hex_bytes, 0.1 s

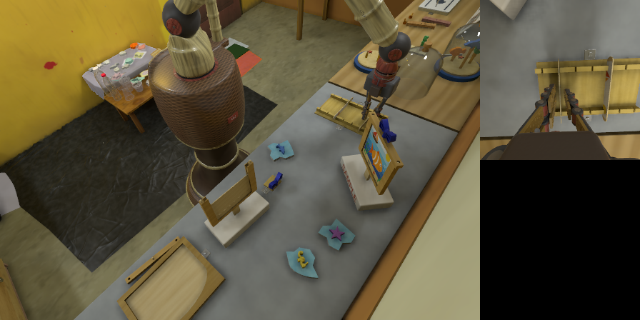R 393 743 727, -1 100 0, -73 -1 69, 18. Base. Camera 1577, -11 79 61, 99 13 0

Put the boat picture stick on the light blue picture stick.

800800800800800800FFF800800800
